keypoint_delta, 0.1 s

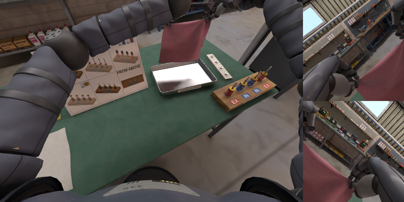R 257 243 638, -21 89 41, -41 -46 79, 0, tips 17 43 122, 22 57 126, 4 52 124, -12 50 122, -28 52 109. L 71 244 586, -3 89 46, 5 46 -89, 0, tips 16 -42 123, 22 -56 126, 4 -53 124, -12 -49 122, -27 -51 110. Base. Head 0 55. Camera 541, 0 82 57, 100 0 0

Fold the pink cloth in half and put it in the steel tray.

R494504524498499503498498503t500510496i499489496m500498499r500501500l500501500 L493504523500499503500498503t501488495i498511496m500502499r500500500l500500500 B500500500 E501500
